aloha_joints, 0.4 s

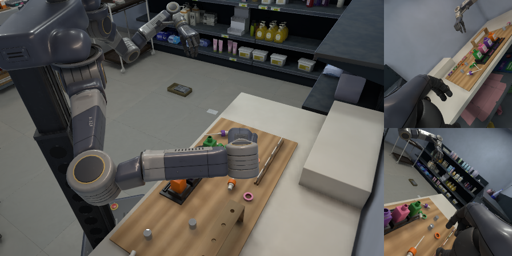R joints 80 73 -83 72 129 -81 -84, 459 -355 230, 12 32 -94, 32 88 34, 25, tips 15 19 125, 15 74 126, 6 44 74, -10 40 66, -22 39 59. L joints 64 51 -37 69 91 -106 -75, 468 356 230, 12 -32 -94, -32 88 -34, 50, tips 14 -14 124, 24 -79 126, 6 -79 125, -10 -40 66, -21 -39 59. Torso joints 684. Base. Camera 251 -912 803, 12 77 -63, 98 -19 -5
[1.109, 0.892, -0.650, 1.209, 1.582, -1.855, -1.316, 0.52, 0.014, -0.014, 0.124, 0.024, -0.079, 0.126, 0.006, -0.079, 0.125, -0.010, -0.040, 0.066, -0.021, -0.039, 0.059, 1.394, 1.282, -1.457, 1.248, 2.246, -1.422, -1.458, 0.26, 0.015, 0.019, 0.125, 0.015, 0.074, 0.126, 0.006, 0.044, 0.074, -0.010, 0.040, 0.066, -0.022, 0.039, 0.059, 0.684, 0.000, 0.000, 0.000]

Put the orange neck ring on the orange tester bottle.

[1.108, 0.893, -0.651, 1.208, 1.581, -1.854, -1.315, 0.52, 0.014, -0.015, 0.124, 0.024, -0.079, 0.126, 0.006, -0.079, 0.125, -0.010, -0.040, 0.066, -0.021, -0.039, 0.059, 1.394, 1.282, -1.457, 1.247, 2.246, -1.423, -1.460, 0.26, 0.015, 0.019, 0.125, 0.015, 0.074, 0.126, 0.006, 0.044, 0.074, -0.010, 0.040, 0.065, -0.021, 0.039, 0.059, 0.684, 0.001, 0.019, -0.127]
